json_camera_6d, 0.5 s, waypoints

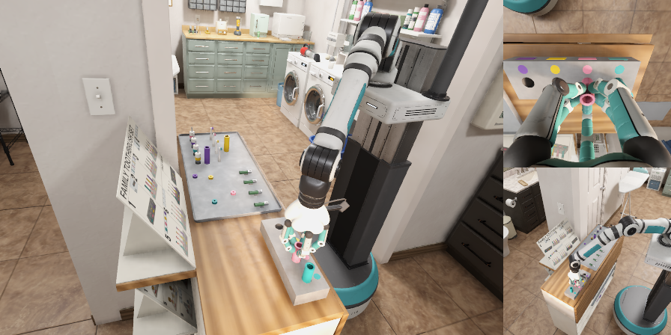R 123 203 724, -9 84 53, -60 38 -71, 19, tips 0 -16 146, 16 -5 146, 10 14 147, -11 15 147, -16 -5 146. Base. Camera 632, 9 -84 -53
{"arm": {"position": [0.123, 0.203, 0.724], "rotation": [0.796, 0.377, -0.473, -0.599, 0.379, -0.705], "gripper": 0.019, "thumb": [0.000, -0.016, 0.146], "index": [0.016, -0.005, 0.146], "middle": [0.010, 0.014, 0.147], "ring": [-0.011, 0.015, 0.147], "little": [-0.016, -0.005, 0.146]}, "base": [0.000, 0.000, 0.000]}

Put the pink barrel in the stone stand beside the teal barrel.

{"arm": {"position": [0.122, 0.210, 0.729], "rotation": [0.796, 0.377, -0.473, -0.599, 0.381, -0.704], "gripper": 0.003, "thumb": [0.000, -0.001, 0.138], "index": [-0.004, 0.000, 0.134], "middle": [-0.005, -0.002, 0.133], "ring": [0.003, -0.003, 0.133], "little": [0.005, 0.001, 0.133]}, "base": [0.000, 0.000, 0.000]}
